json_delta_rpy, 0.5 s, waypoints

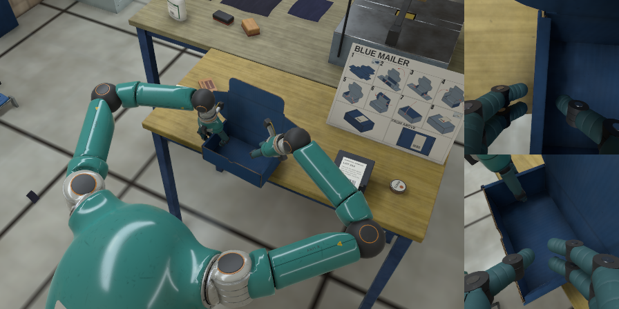R 538 -67 930, 27 59 -76, 91 -42 -1, 13, tips 0 -16 145, 12 15 146, -12 14 147. L 569 123 835, 21 0 -98, -2 -100 0, 30, tips 0 24 145, 12 -23 147, -12 -23 147. Base. Camera -269 -467 1976, 55 34 -77, 52 -86 -1

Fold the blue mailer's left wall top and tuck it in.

{"right": {"position": {"x": -10.2, "y": -55.5, "z": -5.2}, "rotation": {"roll": -5.3, "pitch": -3.0, "yaw": 14.4}, "grip": 0.42, "thumb": {"thumb_x": 0.0, "thumb_y": -23.0, "thumb_z": 0.0}, "index": {"index_x": 0.0, "index_y": 22.9, "index_z": 0.0}, "middle": {"middle_x": 0.0, "middle_y": 23.0, "middle_z": 0.0}}, "left": {"position": {"x": 2.0, "y": -0.8, "z": 0.2}, "grip": 0.15, "thumb": {"thumb_x": 0.0, "thumb_y": -5.6, "thumb_z": 0.2}, "index": {"index_x": 0.0, "index_y": 5.0, "index_z": 0.0}, "middle": {"middle_x": 0.0, "middle_y": 6.9, "middle_z": -1.0}}, "base": {"forward": 0.1, "left": -0.1, "turn_left": 0.0}}
